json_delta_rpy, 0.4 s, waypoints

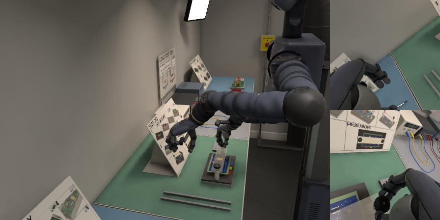R 315 -104 101, 0 1 -100, 63 -78 -1, 24, tips 14 28 124, 24 67 125, 6 67 125, -10 43 56, -22 41 51. L 409 359 312, 0 0 -100, -100 0 0, 40, tips 15 -19 124, 24 -74 125, 6 -75 125, -10 -40 66, -21 -39 60. Base. Camera 170 1248 822, 30 -88 -36, -95 -30 -5

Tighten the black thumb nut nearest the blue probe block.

{"right": {"position": {"x": 0.6, "y": 1.6, "z": 1.1}, "rotation": {"roll": -0.4, "pitch": -0.1, "yaw": -28.3}, "grip": 0.10, "thumb": {"thumb_x": 2.1, "thumb_y": 13.2, "thumb_z": -3.7}, "index": {"index_x": -0.8, "index_y": -5.6, "index_z": -1.4}, "middle": {"middle_x": -0.4, "middle_y": -7.5, "middle_z": -2.9}, "ring": {"ring_x": 0.7, "ring_y": -0.5, "ring_z": 0.4}, "little": {"little_x": 1.0, "little_y": -0.7, "little_z": 1.8}}, "left": {"position": {"x": 0.0, "y": -0.4, "z": -0.8}, "thumb": {"thumb_x": 0.8, "thumb_y": -0.3, "thumb_z": 0.0}, "index": {"index_x": -0.1, "index_y": -0.3, "index_z": 0.0}, "middle": {"middle_x": 0.2, "middle_y": -0.1, "middle_z": -0.1}, "ring": {"ring_x": -0.1, "ring_y": -0.1, "ring_z": -0.1}, "little": {"little_x": 0.4, "little_y": 0.0, "little_z": 0.1}}, "base": {"forward": 0.3, "left": 0.0, "turn_left": 0.0}}
